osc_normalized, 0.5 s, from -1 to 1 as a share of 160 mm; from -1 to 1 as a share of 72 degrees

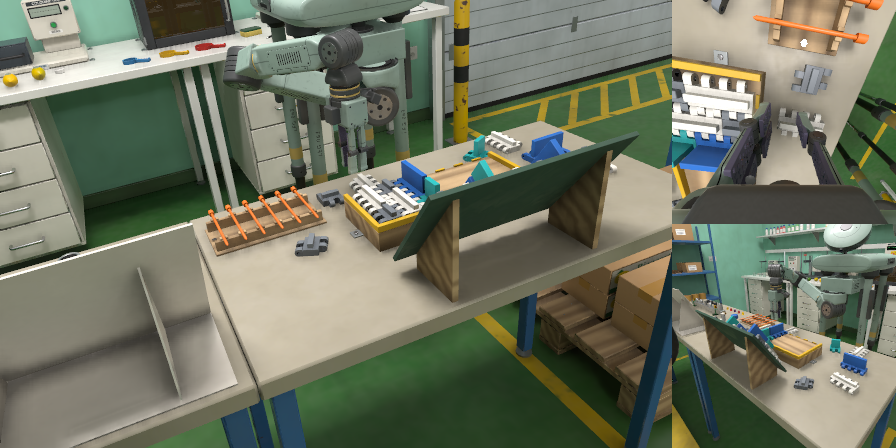R 501 -200 949, 0 0 -100, -99 -16 0, 33. Base. Camera 1553 -634 1462, -81 29 -51, 39 91 -10

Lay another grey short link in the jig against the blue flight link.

[-0.231, -0.238, -0.279, 0.003, -0.005, -0.106, 0.46, 0.000, 0.000, 0.000]
